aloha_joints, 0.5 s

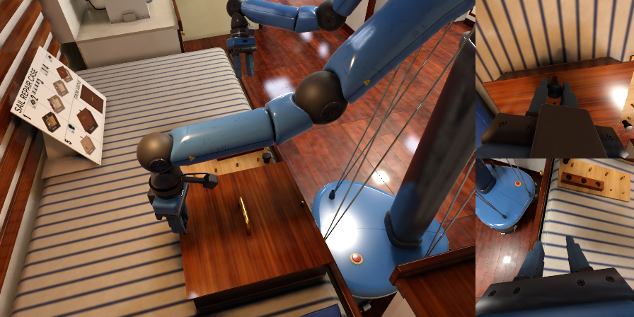R joints 14 23 75 30 -110 41, 532 -221 879, -12 52 -85, 76 60 26, 40. L joints 20 40 48 0 -87 -20, 624 409 857, 0 0 -100, -1 -100 0, 26. Torso joints 722. Base. Camera 402 825 1484, 12 -70 -70, -99 -11 -7
[0.342, 0.697, 0.832, 0.001, -1.527, -0.347, 0.28, 0.246, 0.394, 1.304, 0.526, -1.925, 0.723, 0.43, 0.722, 0.000, 0.000, 0.000]

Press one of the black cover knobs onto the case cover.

[0.342, 0.705, 0.779, 0.001, -1.482, -0.348, 0.24, 0.246, 0.394, 1.304, 0.527, -1.925, 0.723, 0.43, 0.722, 0.000, 0.000, 0.000]
